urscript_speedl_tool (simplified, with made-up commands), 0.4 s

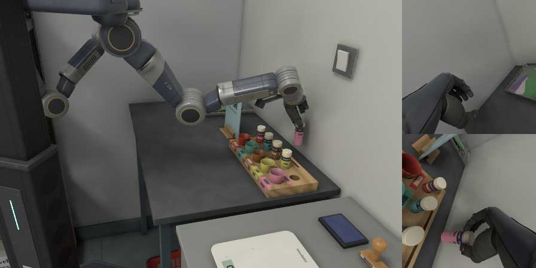R 355 447 1013, 50 87 -2, 4 0 100, 24, tips 15 26 124, 24 65 125, 7 65 125, -10 42 56, -22 42 51. L -249 339 1373, 31 89 34, -20 41 -89, 28, tips 15 -25 125, 21 -68 126, 4 -68 125, -12 -69 121, -27 -71 109. Base. Camera 1451, 1 44 90, 100 -3 0

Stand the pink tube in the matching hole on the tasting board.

right: speedl(in_tool([-0.015, -0.123, -0.006, 0.26, 0.01, 0.46]), a=5)
right: rq_move(231)
right: set_thumb([0.000, 0.000, 0.000])
right: set_index([0.000, 0.000, 0.000])
right: set_middle([0.000, 0.000, 0.000])
right: set_ring([0.000, 0.000, 0.000])
right: set_little([0.000, 0.000, 0.000])
left: speedl(in_tool([0.000, 0.000, 0.000, 0.00, 0.00, 0.00]), a=5)
left: rq_move(180)
left: set_thumb([0.000, 0.000, 0.000])
left: set_index([0.000, 0.000, 0.000])
left: set_middle([0.000, 0.000, 0.000])
left: set_ring([0.000, 0.000, 0.000])
left: set_little([0.000, 0.000, 0.000])
set_base([0.000, 0.000, 0.000])
